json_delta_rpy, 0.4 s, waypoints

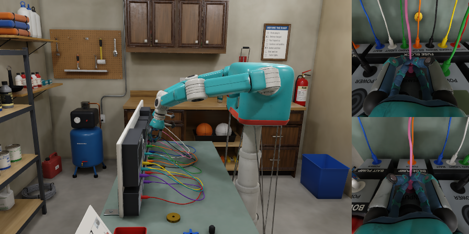R 562 -181 159, 25 0 -97, 66 73 16, 9, tips 0 -8 122, 9 0 122, 0 14 123, -14 0 124. L 555 43 158, 23 0 -97, -70 70 -16, 9, tips 0 9 122, 8 0 122, 0 -13 122, -16 0 123. Base. Camera 436 1412 626, 0 -97 -24, -100 0 2

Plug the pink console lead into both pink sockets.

{"right": {"position": {"x": 6.0, "y": 0.3, "z": 0.9}, "rotation": {"roll": 0.2, "pitch": -0.8, "yaw": 0.0}, "grip": 0.00, "thumb": {"thumb_x": 0.0, "thumb_y": 14.1, "thumb_z": -9.1}, "index": {"index_x": -23.3, "index_y": 0.0, "index_z": -16.3}, "middle": {"middle_x": 0.0, "middle_y": -26.1, "middle_z": -17.3}, "ring": {"ring_x": 26.7, "ring_y": 0.0, "ring_z": -17.6}}, "left": {"position": {"x": 6.6, "y": 1.1, "z": 0.9}, "rotation": {"roll": 0.0, "pitch": -0.8, "yaw": 0.0}, "grip": 0.00, "thumb": {"thumb_x": 0.0, "thumb_y": -14.8, "thumb_z": -9.8}, "index": {"index_x": -21.8, "index_y": 0.0, "index_z": -15.8}, "middle": {"middle_x": 0.0, "middle_y": 23.1, "middle_z": -15.1}, "ring": {"ring_x": 27.0, "ring_y": 0.0, "ring_z": -17.1}}, "base": {"forward": -0.1, "left": 0.1, "turn_left": -0.1}}
